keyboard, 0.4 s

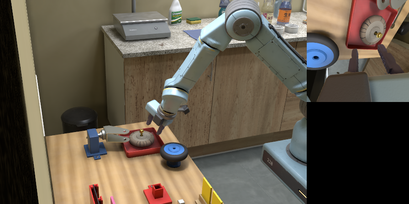R 29 698 1167, -28 93 25, -68 -37 63, 44. Base. Camera 795, 1 45 89, 100 -2 0

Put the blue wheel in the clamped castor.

> d34 r1 s37 i8 j9
